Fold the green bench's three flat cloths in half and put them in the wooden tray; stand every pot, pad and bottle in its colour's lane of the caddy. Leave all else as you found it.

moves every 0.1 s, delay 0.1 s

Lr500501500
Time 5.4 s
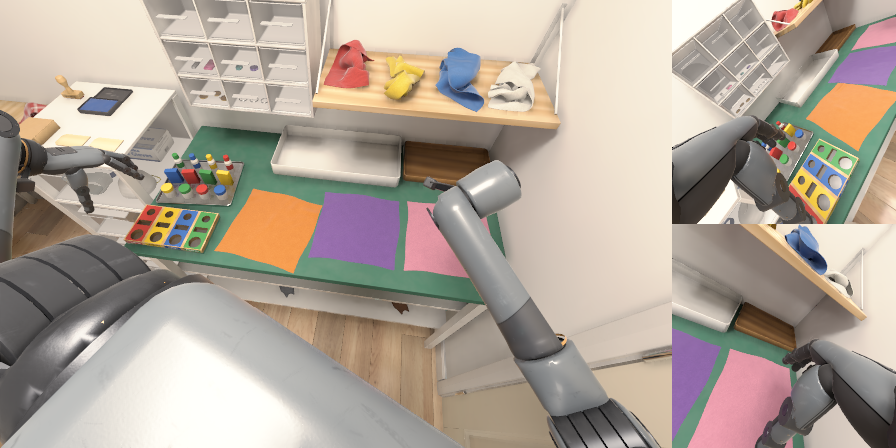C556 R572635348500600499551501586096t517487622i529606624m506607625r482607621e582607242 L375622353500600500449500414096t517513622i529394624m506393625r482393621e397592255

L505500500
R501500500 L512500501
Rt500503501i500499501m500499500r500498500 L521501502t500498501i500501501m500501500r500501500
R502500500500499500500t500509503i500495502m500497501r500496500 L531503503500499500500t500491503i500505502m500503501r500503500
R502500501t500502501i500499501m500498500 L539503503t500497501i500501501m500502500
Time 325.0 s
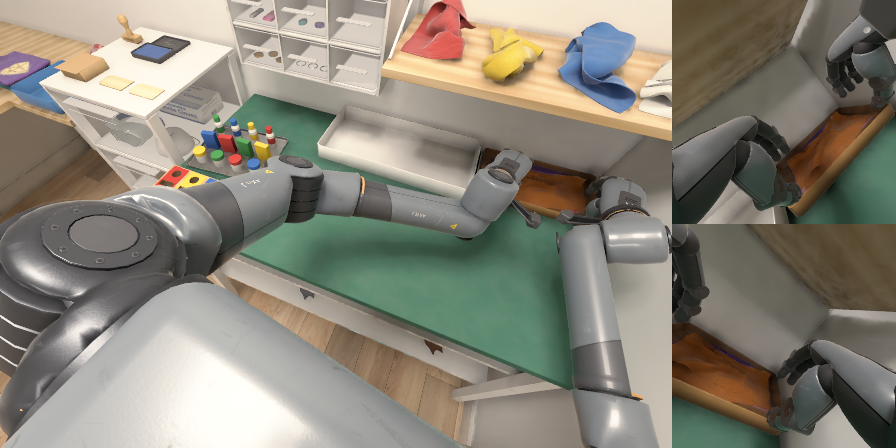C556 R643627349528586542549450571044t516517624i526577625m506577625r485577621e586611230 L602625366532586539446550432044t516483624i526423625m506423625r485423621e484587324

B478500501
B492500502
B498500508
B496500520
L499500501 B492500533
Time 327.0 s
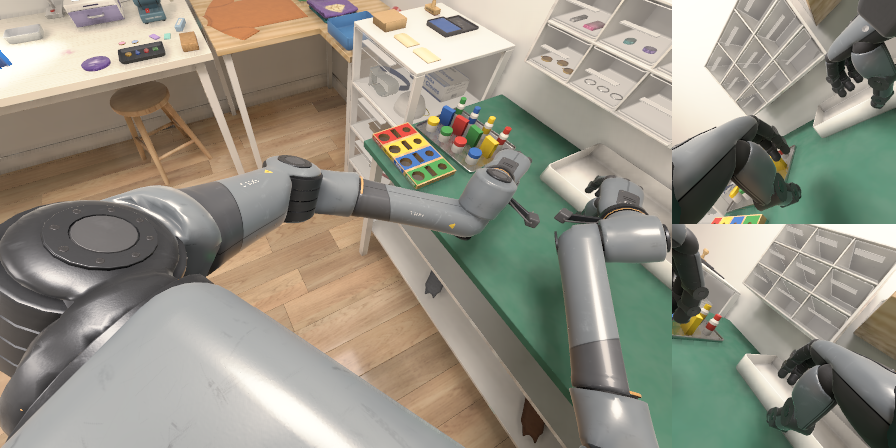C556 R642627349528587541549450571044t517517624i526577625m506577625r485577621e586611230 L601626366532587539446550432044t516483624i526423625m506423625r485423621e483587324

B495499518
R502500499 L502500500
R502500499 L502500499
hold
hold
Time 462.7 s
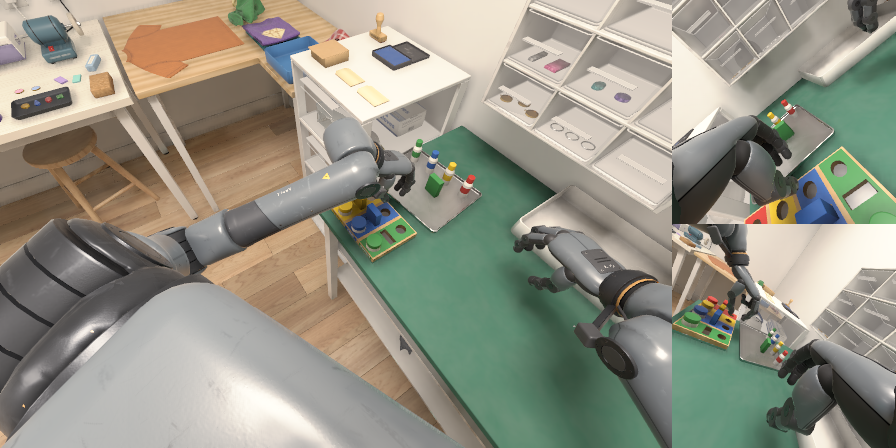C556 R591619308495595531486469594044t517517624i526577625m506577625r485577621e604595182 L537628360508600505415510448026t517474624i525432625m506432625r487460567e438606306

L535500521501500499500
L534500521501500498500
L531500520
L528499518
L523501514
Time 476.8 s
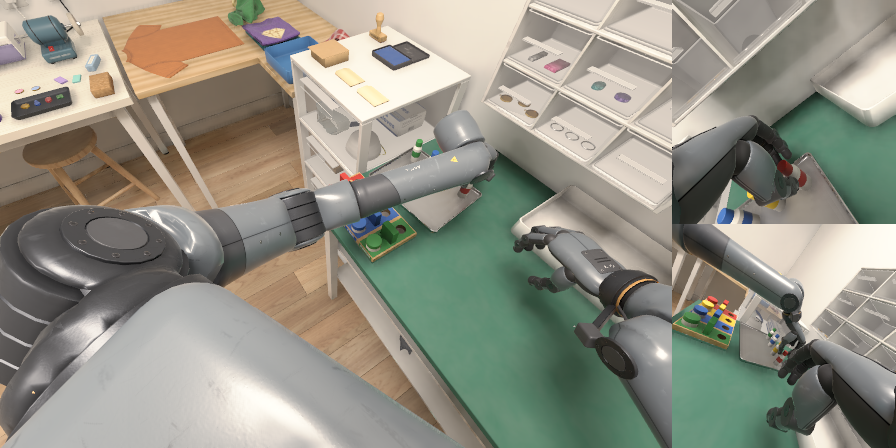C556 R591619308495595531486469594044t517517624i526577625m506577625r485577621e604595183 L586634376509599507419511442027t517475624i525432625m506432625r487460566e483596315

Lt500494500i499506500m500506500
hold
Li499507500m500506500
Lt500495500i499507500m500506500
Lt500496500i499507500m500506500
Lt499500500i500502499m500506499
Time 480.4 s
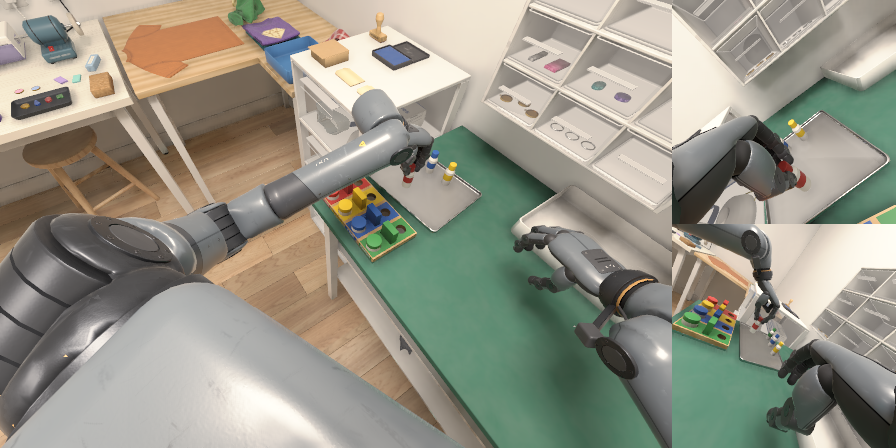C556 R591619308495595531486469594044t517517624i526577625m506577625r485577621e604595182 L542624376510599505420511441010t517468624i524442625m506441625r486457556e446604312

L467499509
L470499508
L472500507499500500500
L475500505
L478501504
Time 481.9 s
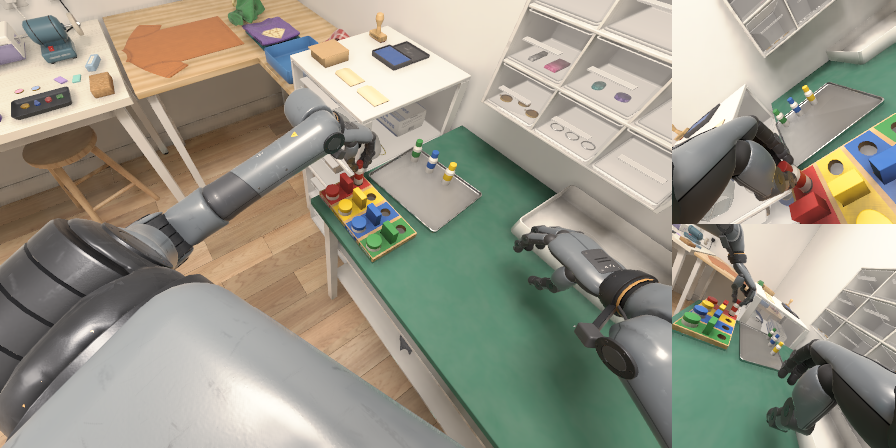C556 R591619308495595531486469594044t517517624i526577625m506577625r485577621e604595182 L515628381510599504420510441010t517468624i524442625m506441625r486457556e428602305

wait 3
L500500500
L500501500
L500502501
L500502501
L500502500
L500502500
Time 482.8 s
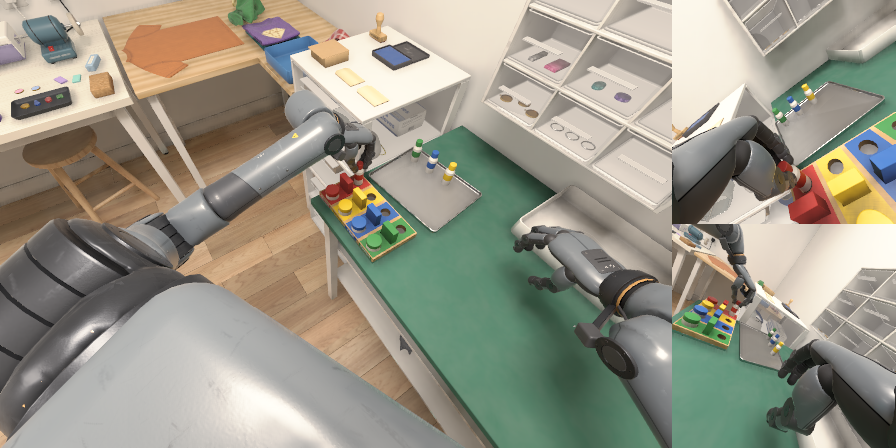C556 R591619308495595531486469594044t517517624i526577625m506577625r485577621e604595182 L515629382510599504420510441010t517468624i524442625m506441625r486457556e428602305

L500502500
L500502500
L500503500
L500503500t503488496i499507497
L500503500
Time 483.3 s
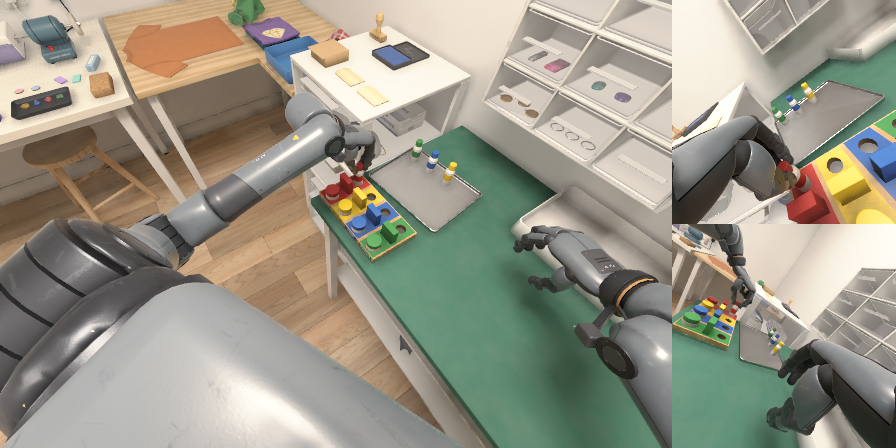C556 R591619308495595531486469594044t517517624i526577625m506577625r485577621e604595182 L515630382510599504420510441010t517468624i524442625m506441625r486457556e428602305

L500504499
L500504499
L500504500t501489497
L500503500
hold
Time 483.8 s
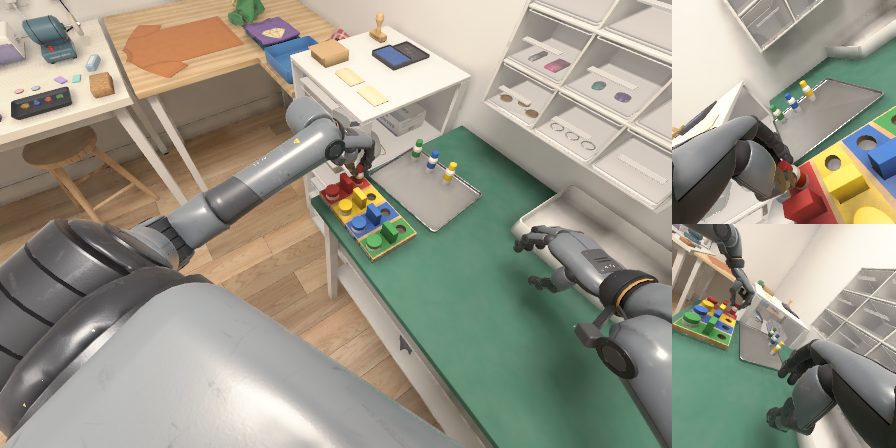C556 R591619308495595531486469594044t517517624i526577625m506577625r485577621e604595182 L515632382510599504420510441010t518468623i525442625m506441625r486457556e428603304

hold
Lt501495499i500504499m500502499
L500501500t501500500i500500501m500501500
Lt500501500i500499500m500499500
Lt500501500i500498500m500498500
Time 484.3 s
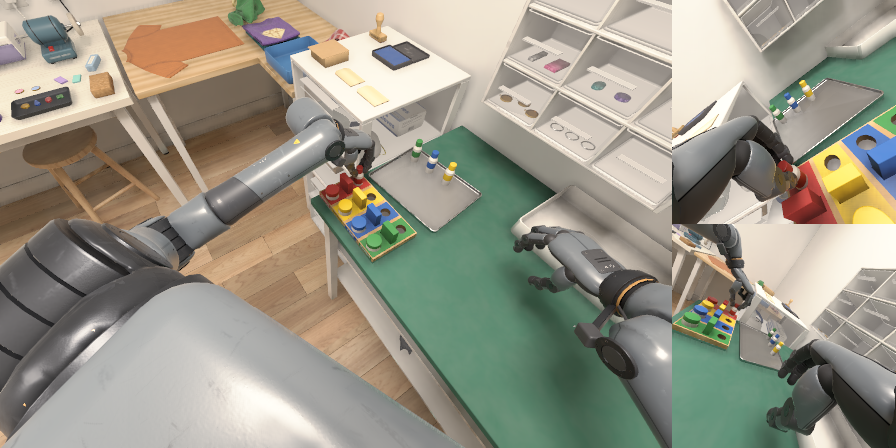C556 R591619308495595531486469594044t517517624i526577625m506577625r485577621e604595183 L515632382510599504420510441012t518469624i525441626m506441625r486457556e428603304

Lt500502500i500498499m500497500
Lt500503500i500497500m500497500
Lt500505500i501494500m500494500r500501504
Lt499502500r500503506
Lr500502507
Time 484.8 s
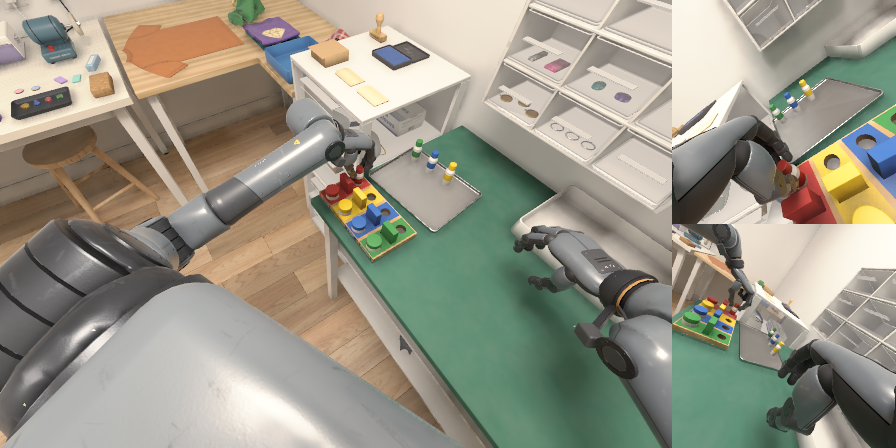C556 R591619308495595531486469594044t517517624i526577625m506577625r485577621e604595183 L515633382510599504420510441023t517473624i525435625m506434625r487459559e428603304

Lr500501506
L500499500r500500504
L500497500r500500503
L500494500i500501499
L500491500
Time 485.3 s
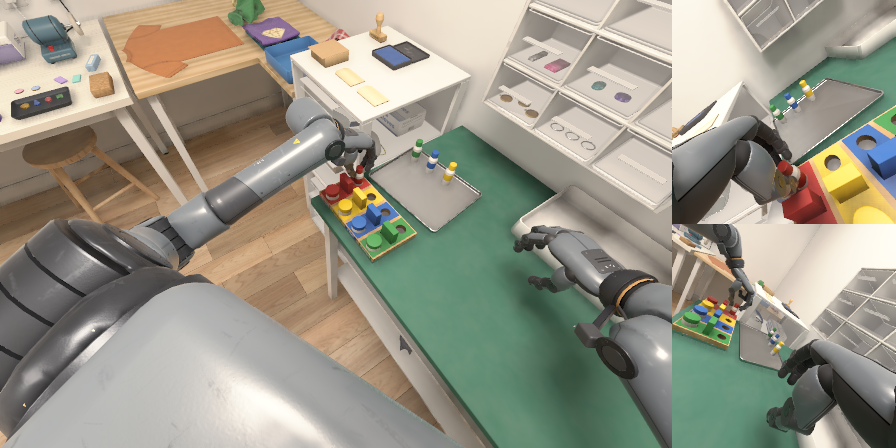C556 R591619308495595531486469594044t517517624i526577625m506577625r485577621e604595182 L515631382510599504420510441023t517473624i525434625m506433625r487460566e428603305

L500489500
L501489501
L501491501
L501493501
hold
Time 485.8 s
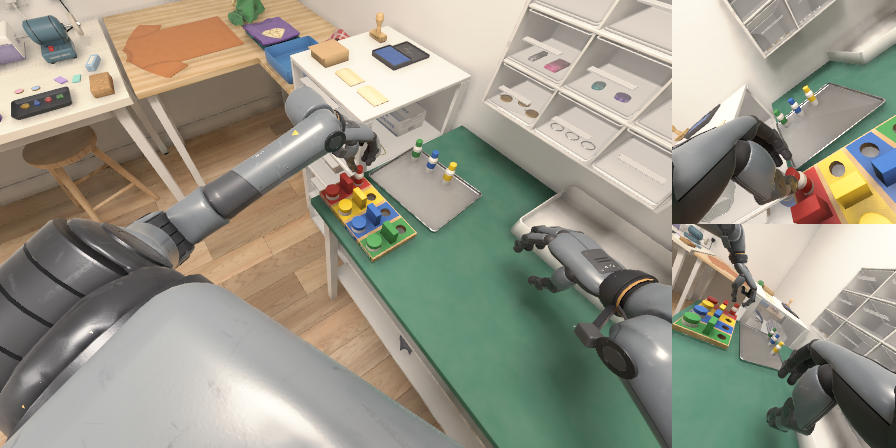C556 R591619308495595531486469594044t517517624i526577625m506577625r485577621e604595182 L516626382510599504420510441023t517473624i525434624m506433625r487460566e428601306

L500498500
hold
hold
hold
L504498501i500499500
L510496503t500502500i500497500m500498499
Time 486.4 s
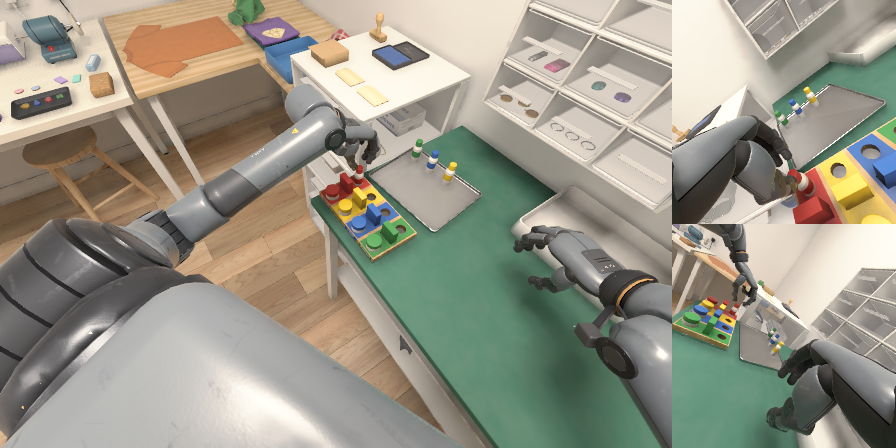C556 R591619308495595531486469594044t517517624i526577625m506577625r485577621e604595183 L516626382510599504420510441023t517473624i525434624m506433625r487460566e429601307

L517495504
L523495505
L529497504m500499500
L533499502
L538500500501500500500
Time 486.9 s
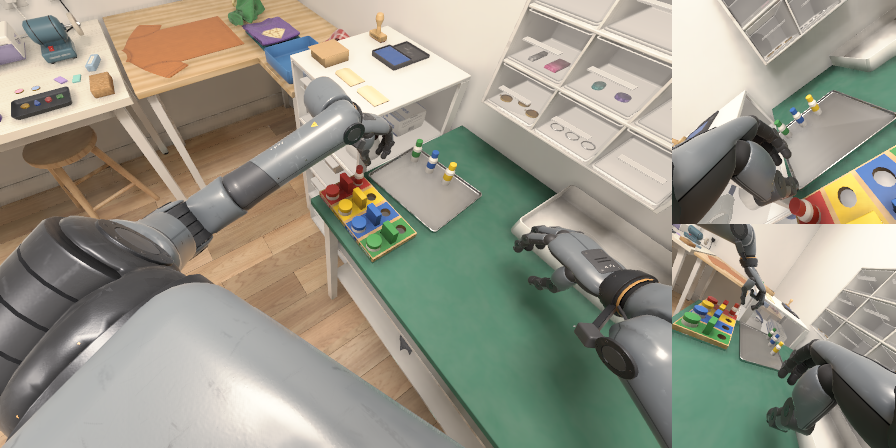C556 R591619308495595531486469594044t517517624i526577625m506577625r485577621e604595182 L528624384510599504420510441027t517475624i525432624m506431624r487460566e439601313

L541499499
L543499498
L544500498501500500500
L543500498
L541500498
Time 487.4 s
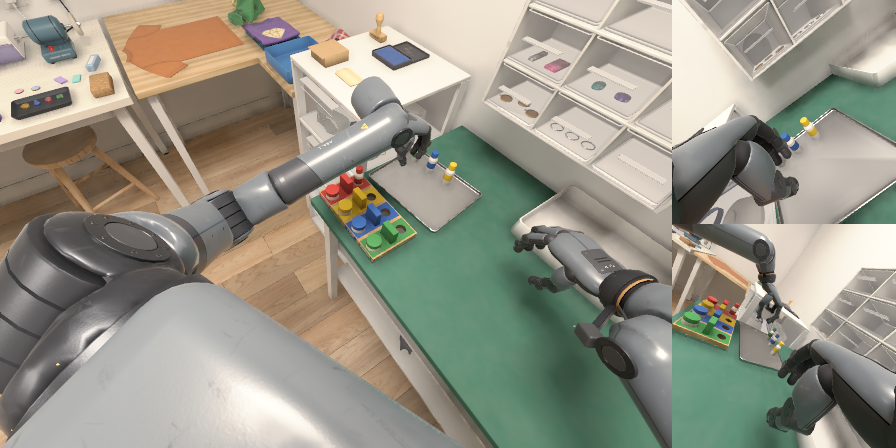C556 R591619308495595531486469594044t517517624i526577625m506577625r485577621e604595182 L551624384509599505420510441027t517475624i525431624m506431624r487460566e458599318

L537500499501500500500
L532500501
L527501503501500499500
L523503504
L520505504
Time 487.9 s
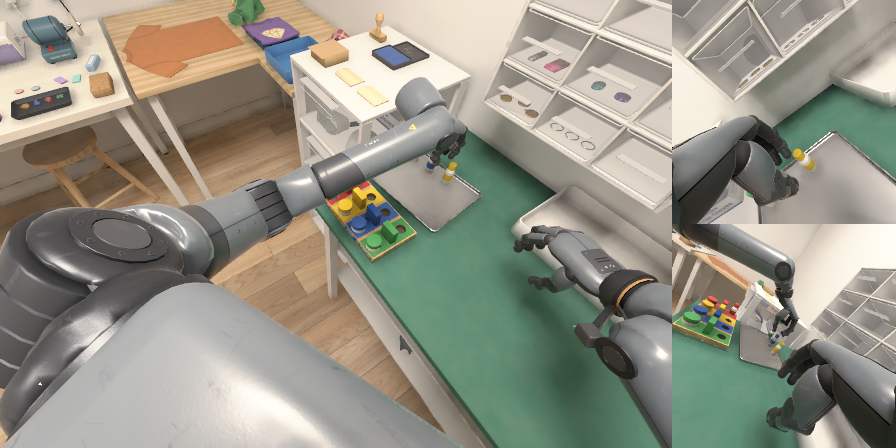C556 R591619308495595531486469594044t517517624i526577625m506577625r485577621e604595183 L569624385509599506420511441027t517475624i525431624m506431624r487460566e472595320

L517506504
L512508503
L507509501
L503508501
L501508500
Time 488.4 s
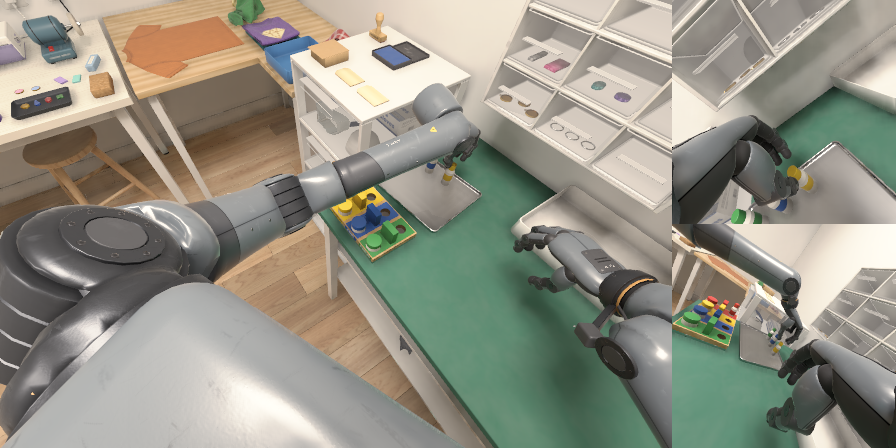C556 R591619308495595531486469594044t517517624i526577625m506577625r485577621e604595182 L576628387510599506420511441027t517475624i525431624m506431624r487460566e478593320

L500509500
L500509500
L500507500
L499505500
hold
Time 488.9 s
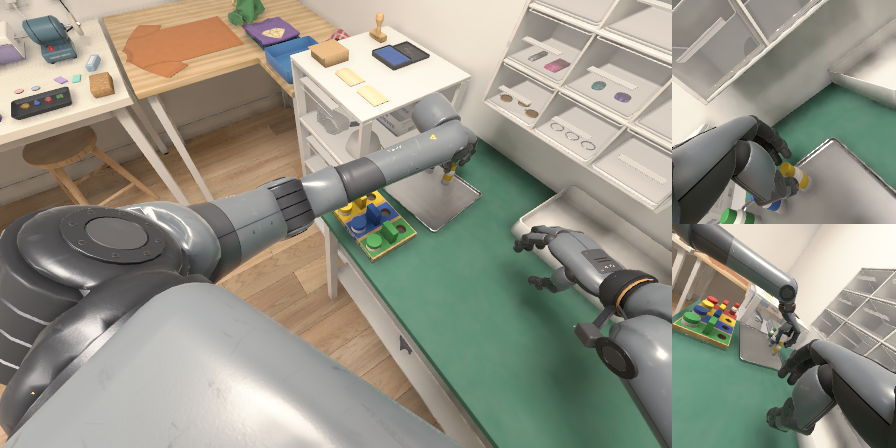C556 R591619308495595531486469594044t517517624i526577625m506577625r485577621e604595182 L577633387510599506420511441027t517475624i525431624m506431624r487460566e479594319

L500501500
hold
hold
L500499500t500497500i500502500m500502500
Lt500495500i500504500m500504500
Lt500495500m500504500
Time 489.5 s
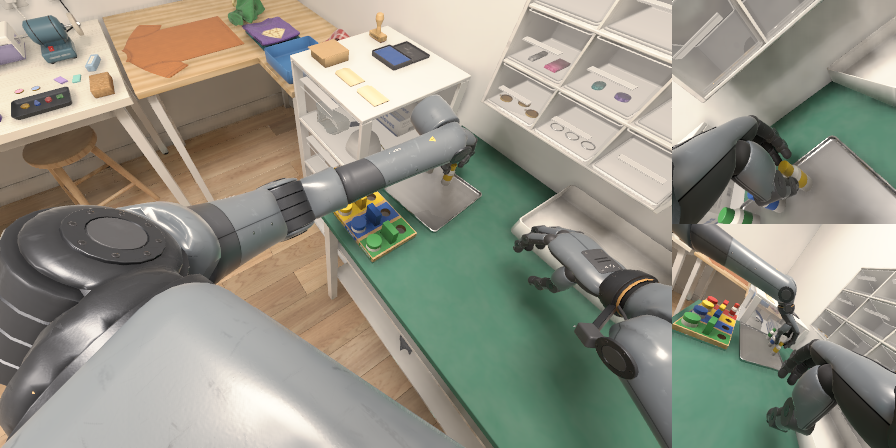C556 R591619308495595531486469594044t517517624i526577625m506577625r485577621e604595182 L577633387510599506420512441025t517473624i525432624m506432624r487460566e479594319

Lt500495500i500504500m500504500
Lt500496500i500504500m500504500
Lt500496500i500504500m500504500
Lt500496500i500504500m500504500
Lt500501500i500499500m500504500
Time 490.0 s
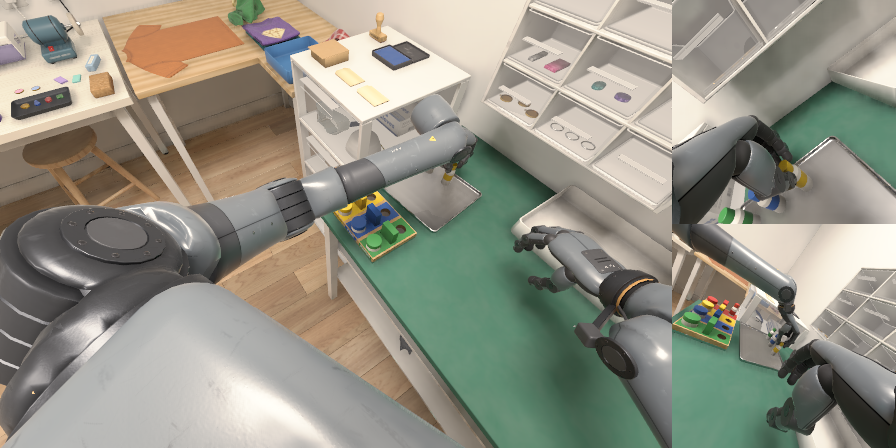C556 R591619308495595531486469594044t517517624i526577625m506577625r485577621e604595182 L577633387510599506420512441013t517468624i525438625m506439624r487460566e479594319

Lt500498499i500501500m500500499
Lt501493498i500502499m500501499r500500499
Lt501490497i500504499m500502499r500500497
Lt501493498
Lt501493498r500500497
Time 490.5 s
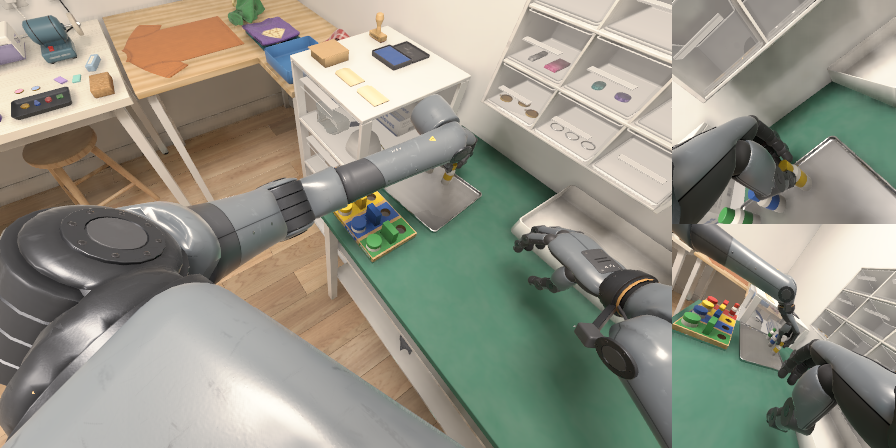C556 R591619308495595531486469594044t517517624i526577625m506577625r485577621e604595182 L577633387510599506420512441011t517466623i525438625m506439624r487460565e479594319

Li500504499m500503499r500500497
Lr500500497
Lr500500497
Lt501493498r500500497
Lt501492498i500505499m500504499
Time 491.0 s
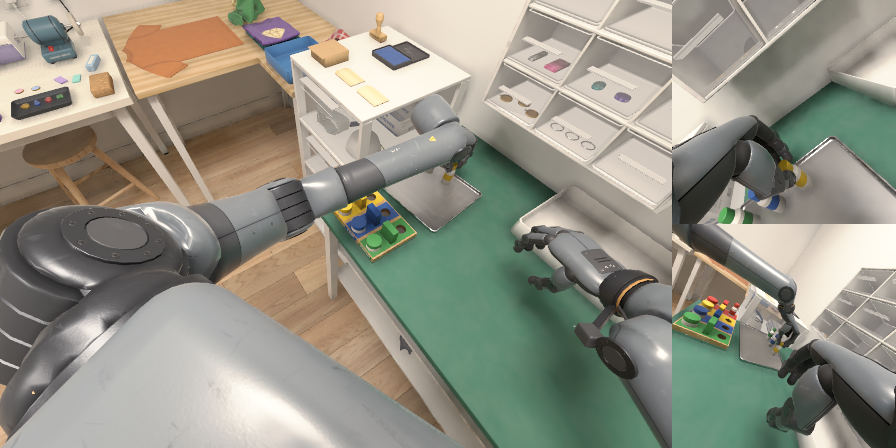C556 R591619308495595531486469594044t517517624i526577625m506577625r485577621e604595182 L577633387510599506420512441011t517466623i525438625m506439624r487460560e479594319

L500498500r500499498
L500496500
L499493500m500503498r500499499
L499492500r500499499
L498491499t501491497r500499499
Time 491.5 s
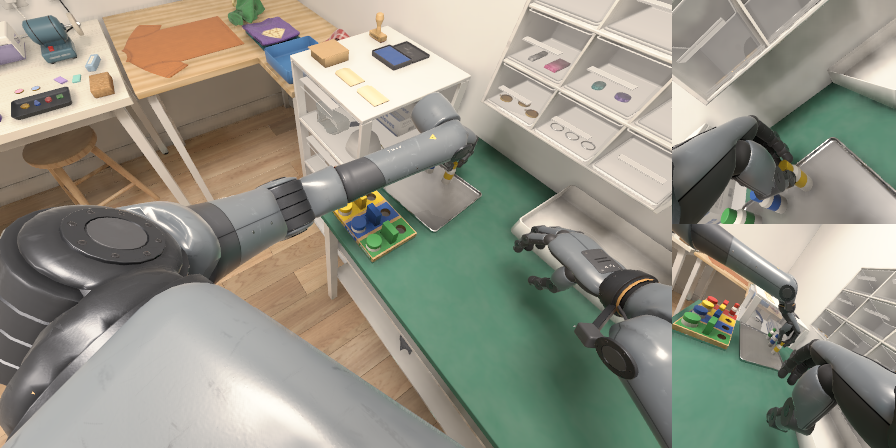C556 R591619308495595531486469594044t517517624i526577625m506577625r485577621e604595182 L576631387510599506420512441010t517466623i525439625m506440624r487458557e478594319

L495490497r500499499
L489490494
L485489491i500505498m500504498
L482492490t501491498
L480495490
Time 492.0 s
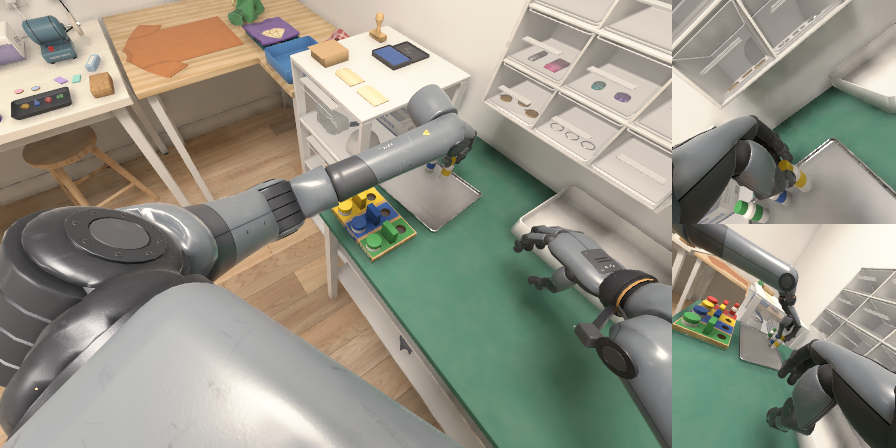C556 R591619308495595531486469594044t517517624i526577625m506577625r485577621e604595182 L571625384510599506420512441010t517466623i525439625m506440624r486457556e471597319

L477497490m500504499
L475497491
L472498491500500500500
L470498491500500499500
L467498492
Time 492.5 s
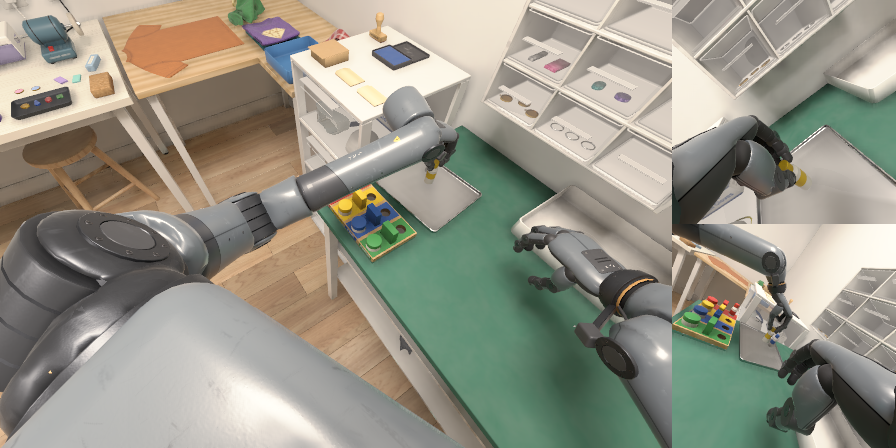C556 R591619308495595531486469594044t517517624i526577625m506577625r485577621e604595182 L558624378511599507420512441010t517466624i525439624m506440624r486457556e457603315

L466499492
L467499492500500500500
L468499493
L469499493500500499500
L471500493e472499490
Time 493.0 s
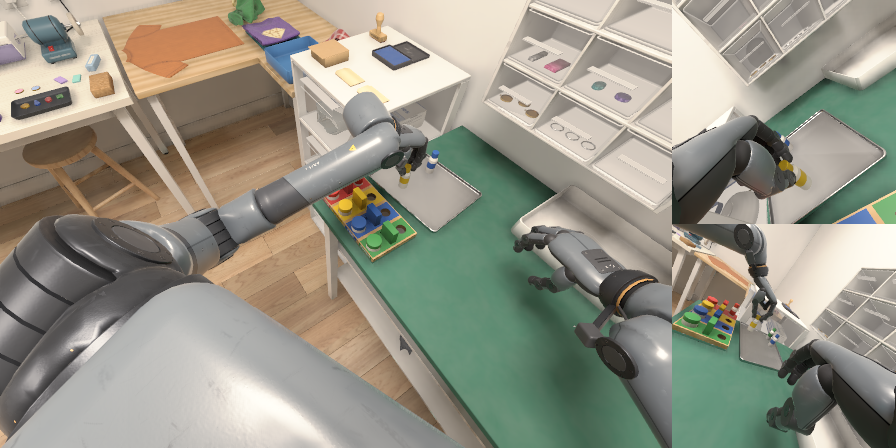C556 R591619308495595531486469594044t517517624i526577625m506577625r485577621e604595182 L540623374512599507420514441010t517466624i525439624m506440624r486457556e441605308

L475500494
L479500495
L481502494
L482503494
L486504496
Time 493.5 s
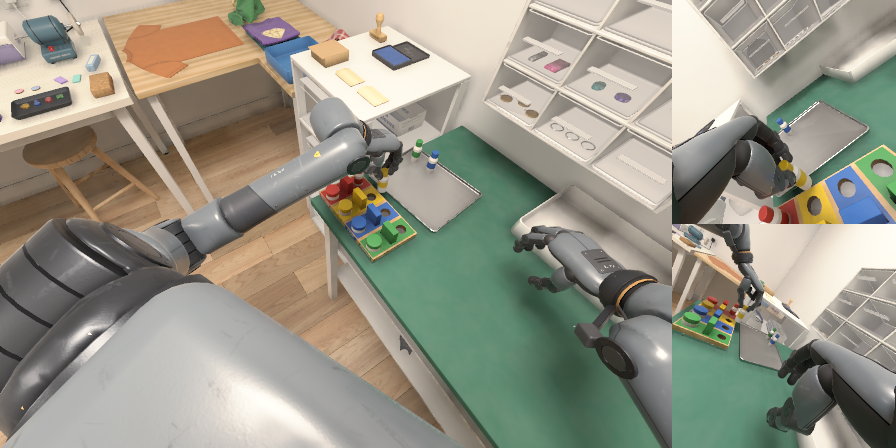C556 R591619308495595531486469594044t517517624i526577625m506577625r485577621e604595182 L527624370512599507420514441010t517466624i525439624m506440624r486457556e430605303

L490504497
L494506498
L497506499
L499505500
L500504500
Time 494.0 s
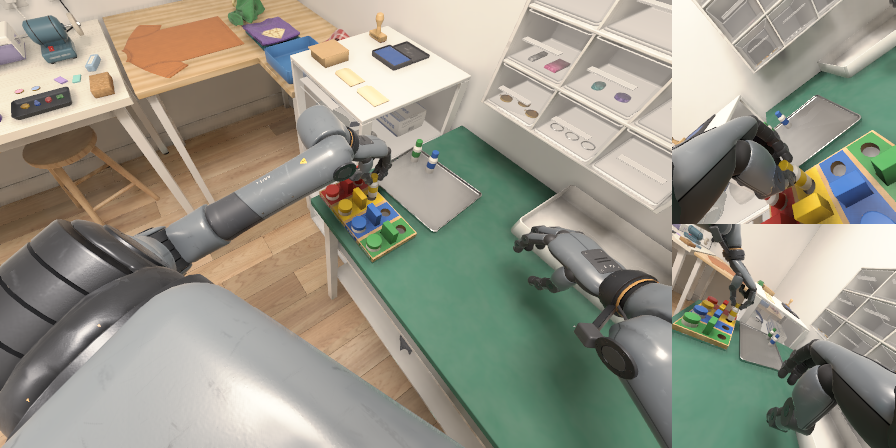C556 R591619308495595531486469594044t517517624i526577625m506577625r485577621e604595182 L523627369512599507420514441010t517466624i525439624m506440624r486457556e427605300

hold
hold
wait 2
L500500500500500501500
L501501500499500502500
L501502500499500502500
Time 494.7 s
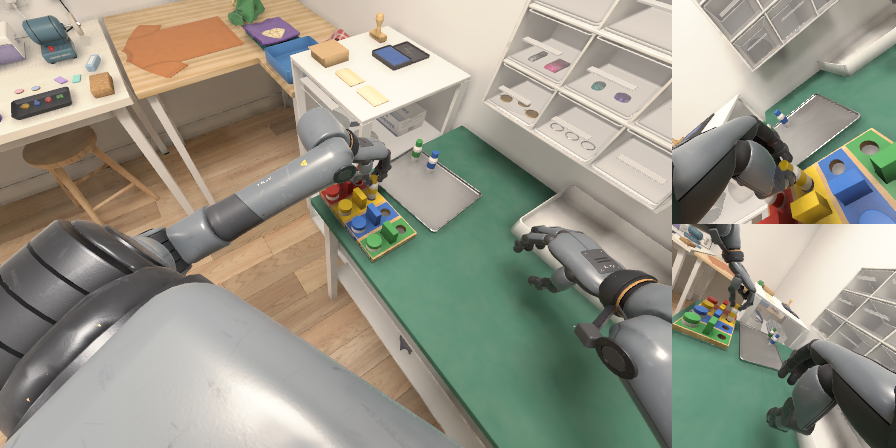C556 R591619308495595531486469594044t517517624i526577625m506577625r485577621e604595182 L523628369511599507420513441010t517466624i525439624m506440624r486457556e428605301

L501502500499500502500
L501501500
L500501500
L500502500
L500503500
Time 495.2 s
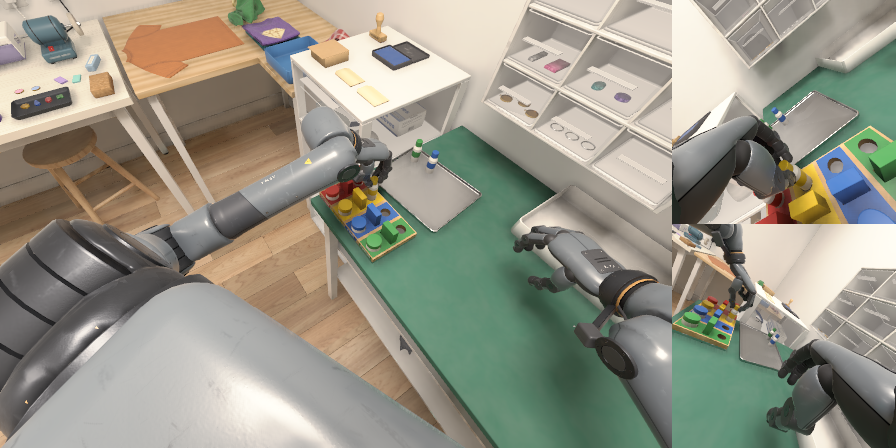C556 R591619308495595531486469594044t517517624i526577625m506577625r485577621e604595182 L523629369509599506420510441010t517466624i525439624m506440624r486457556e428605302

L500503500
L500503500
L500503500
L500504500
L500504500
